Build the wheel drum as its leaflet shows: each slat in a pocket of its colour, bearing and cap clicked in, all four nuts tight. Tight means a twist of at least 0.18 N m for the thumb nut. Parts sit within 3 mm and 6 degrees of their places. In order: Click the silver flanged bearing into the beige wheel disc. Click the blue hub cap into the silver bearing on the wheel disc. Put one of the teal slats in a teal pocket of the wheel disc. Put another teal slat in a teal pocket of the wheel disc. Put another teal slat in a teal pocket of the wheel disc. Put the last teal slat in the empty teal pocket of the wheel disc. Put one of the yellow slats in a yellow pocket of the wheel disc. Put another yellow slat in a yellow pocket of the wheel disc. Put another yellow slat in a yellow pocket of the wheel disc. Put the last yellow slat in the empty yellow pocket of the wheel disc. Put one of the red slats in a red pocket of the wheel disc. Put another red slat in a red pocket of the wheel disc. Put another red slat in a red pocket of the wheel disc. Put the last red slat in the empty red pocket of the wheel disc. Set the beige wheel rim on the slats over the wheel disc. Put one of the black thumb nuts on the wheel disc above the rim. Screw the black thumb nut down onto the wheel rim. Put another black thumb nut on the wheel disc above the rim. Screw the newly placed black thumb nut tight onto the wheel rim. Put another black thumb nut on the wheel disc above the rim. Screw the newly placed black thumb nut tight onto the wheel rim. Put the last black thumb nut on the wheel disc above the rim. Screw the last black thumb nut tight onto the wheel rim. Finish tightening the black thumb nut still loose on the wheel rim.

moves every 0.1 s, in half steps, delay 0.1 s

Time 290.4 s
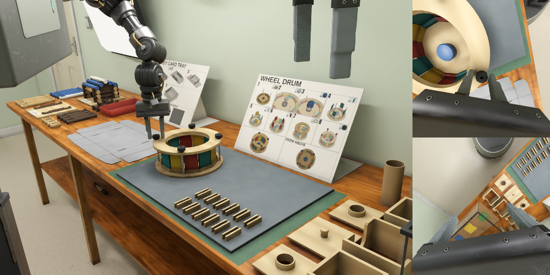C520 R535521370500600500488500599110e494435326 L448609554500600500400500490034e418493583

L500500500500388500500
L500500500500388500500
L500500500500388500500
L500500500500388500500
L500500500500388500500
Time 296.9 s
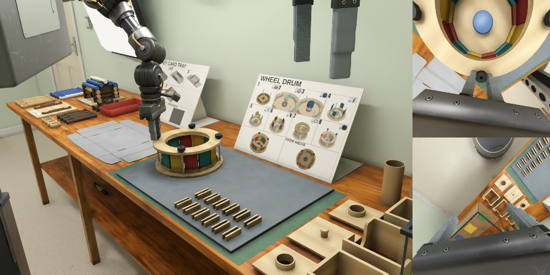C520 R535521370500600500488500599110e494435326 L448609554500600500469500405024e417494583

hold
L500502500500502500500
L500502500500536500500e510496499
L500502500500580500500
L500502500500606500500
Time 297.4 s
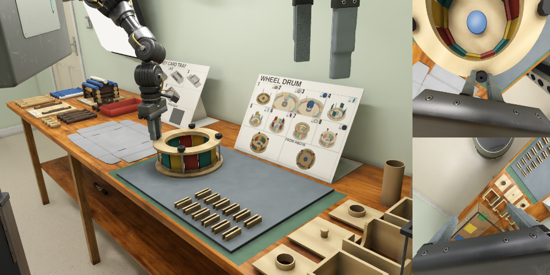C520 R535521370500600500488500599110e494435326 L448609554500600500451500413024e417494583

L500502500500612500500
L500502500500578500500
L500502500500534500500
hold
hold
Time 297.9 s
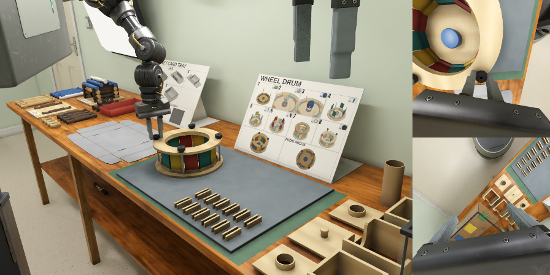C520 R535521370500600500488500599110e494435326 L448609554500600500408500460024e418493583

L500502500500498500510
hold
hold
hold
hold
L501498498500488500500
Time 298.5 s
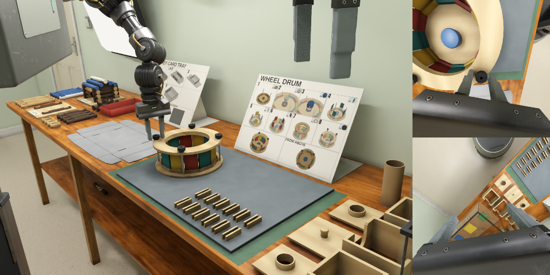C520 R535521370500600500488500599110e494435326 L448610554500600500408500460034e418493583

L501496498500470500500
L500498500500440500500
L499500502500410500500
L500500500500394500500e503500499
L498500499500390500500
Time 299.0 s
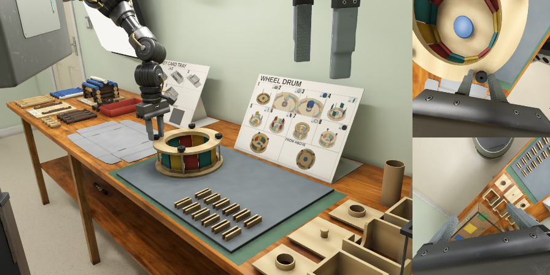C520 R535521370500600500488500599110e494435326 L448609554500600500440500420034e417494583

L501500498500390500500
L498500499500388500500
L500498500500388500500
L500498500500390500500
L500500500500390500500e503500499
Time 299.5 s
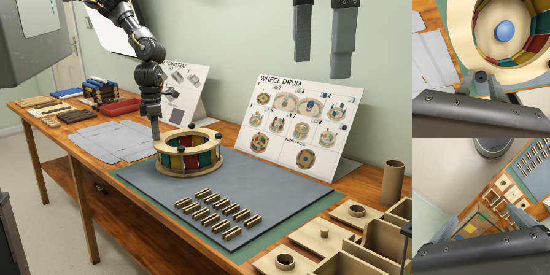C520 R535521370500600500488500599110e494435326 L448609554500600500536500407034e416494583

L500500500500390500500
L500500500500388500500
L498500499499390502500
L500500500500390500500
L500500500500388500500
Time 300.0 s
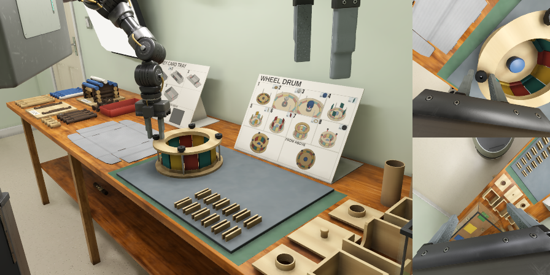C520 R535521370500600500488500599110e494435326 L448609554500600500598500479034e416495583

L500500500500388500500
L500500500500388500500e503500499
L500500500500390500500
L500500500500394500500
L497500501499426502500
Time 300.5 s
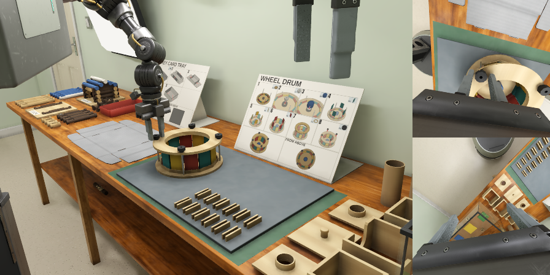C520 R535521370500600500488500599110e494435326 L448609554501600500569500572034e415495583

L500498500500468500500
hold
L500500500500500500500
L500500500500500500466
hold
hold
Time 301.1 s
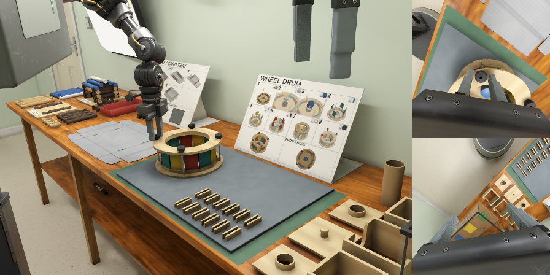C520 R535521370500600500488500599110e494435326 L448609554500600500550500586033e415495583

hold
L500500500500502500500
L500502500500510500500
L500504500500522500500
L500504500500550500500
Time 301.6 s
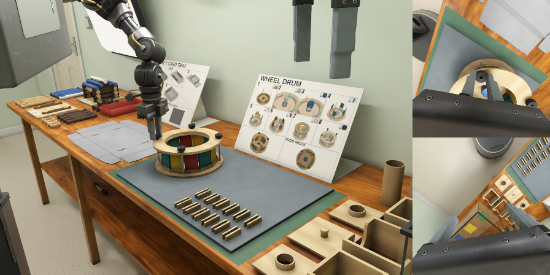C520 R535521370500600500488500599110e494435326 L448609554500600500554500584024e415496583

L500504500500580500500
L500504500500598500500e508500498
L500504500500598500500
L500504500500568500500
L500504500500530500500
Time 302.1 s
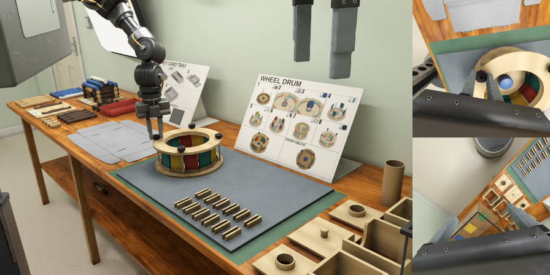C520 R535521370500600500488500599110e494435326 L448609554500600500596500527024e415495583

hold
hold
L500504500500548500500
L500504500500594500500
L500504500500612500500e510498499
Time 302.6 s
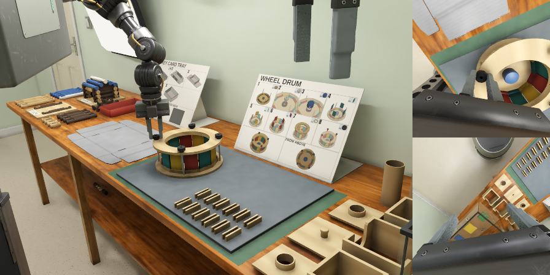C520 R535521370500600500488500599110e494435326 L448609554500600500600500498024e415495583

L500504500500608500500
L500504500500570500500
L500504500500528500500
hold
hold
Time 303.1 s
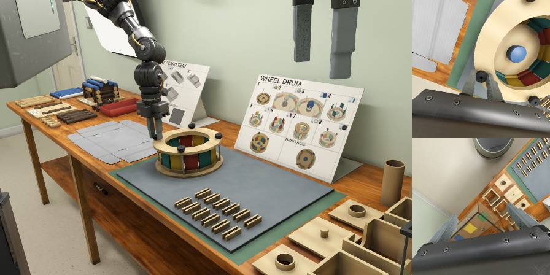C520 R535521370500600500488500599110e494435326 L448609554500600500581500441024e416494583

L500504500500546500500
L500504500500594500500
L500504500500616500500
L500504500500608500500
L500504500500570500500e513496498
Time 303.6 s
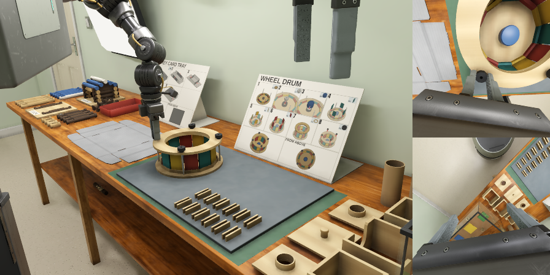C520 R535521370500600500488500599110e494435326 L448609554500600500531500405024e416494583

L500504500500528500500
hold
hold
L500504500500546500500
L500504500500592500500
